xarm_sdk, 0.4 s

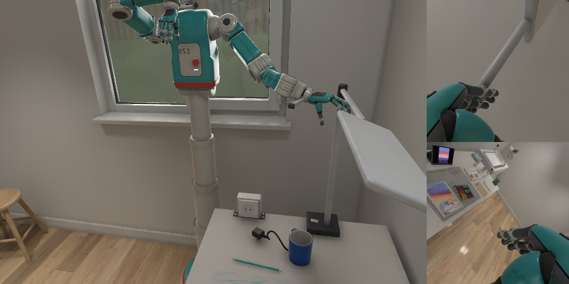R 299 28 745, 0 0 -100, 100 0 0, 63, tips 10 -8 81, 14 69 82, 3 70 83, -8 70 80, -19 69 68. L 369 513 525, 17 52 -84, -26 -80 -55, 63, tips 10 8 81, 14 -69 82, 3 -69 83, -8 -69 81, -18 -68 68. Camera 1226 393 827, -88 -24 -41, -24 97 -6
right.set_servo_cartesian([299.0, 28.2, 744.8, -179.8, 0.1, 90.0])
right.set_gripper_position(850)
right.move_thumb(9.8, -7.6, 81.3)
right.move_index(13.9, 69.4, 82.1)
right.move_middle(2.6, 69.8, 82.7)
right.move_ring(-8.3, 70.1, 80.3)
right.move_little(-18.6, 68.6, 67.6)
left.set_servo_cartesian([369.5, 512.8, 524.6, -146.8, 0.1, -18.1])
left.set_gripper_position(850)
left.move_thumb(9.9, 7.8, 81.3)
left.move_index(13.9, -69.5, 82.1)
left.move_middle(3.2, -68.8, 82.9)
left.move_ring(-8.2, -68.6, 80.8)
left.move_little(-18.4, -68.1, 67.9)

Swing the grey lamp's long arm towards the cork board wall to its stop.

right.set_servo_cartesian([299.3, 31.7, 744.7, -179.8, 0.1, 90.0])
left.set_servo_cartesian([339.8, 483.3, 511.0, -149.2, 0.0, -18.3])
left.move_thumb(9.9, 7.6, 81.3)
left.move_middle(2.3, -71.3, 82.7)
left.move_ring(-8.3, -70.3, 80.2)
left.move_little(-18.6, -68.6, 67.6)
